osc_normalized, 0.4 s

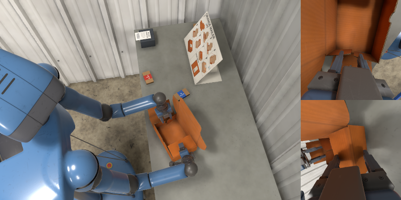R 549 -185 859, 23 62 -75, -1 -77 -64, 75. L 563 43 865, 8 -18 -98, -99 8 -10, 45. Base. Camera 237 -561 2404, 17 44 -88, 88 -47 -6

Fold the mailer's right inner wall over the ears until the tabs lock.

[0.013, 0.040, -0.049, -0.404, -0.061, -0.033, -0.41, 0.000, 0.000, 0.000, 0.000, 0.000, 0.000, -0.01, 0.000, 0.000, 0.000]
